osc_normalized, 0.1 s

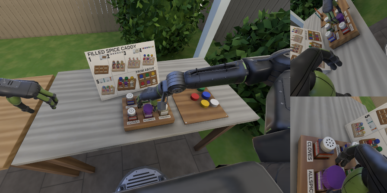R 410 -86 99, -1 -1 -100, 56 83 -2, 61, tips 15 9 124, 24 84 125, 6 84 125, -10 41 65, -22 40 59. L 412 333 211, -1 0 -100, -17 99 0, 61, tips 15 -9 125, 24 -85 126, 6 -85 125, -10 -40 66, -21 -39 60. Base. Head -11 50. Camera 98 -13 568, 63 -12 -77, -19 -98 0

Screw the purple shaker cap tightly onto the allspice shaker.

[0.003, 0.002, 0.001, 0.003, 0.000, 0.178, -0.26, 0.000, 0.000, 0.000, 0.000, 0.000, 0.000, 0.000, 0.000, 0.000, 0.000, 0.000, 0.000, 0.000, 0.000, 0.000, 0.000, 0.000, 0.000, 0.000, 0.000, 0.000, -0.27, 0.000, 0.000, 0.000, 0.000, 0.000, 0.000, 0.000, 0.000, 0.000, 0.000, 0.000, 0.000, 0.000, 0.000, 0.000, 0.000, 0.000, 0.000, 0.000, 0.000]
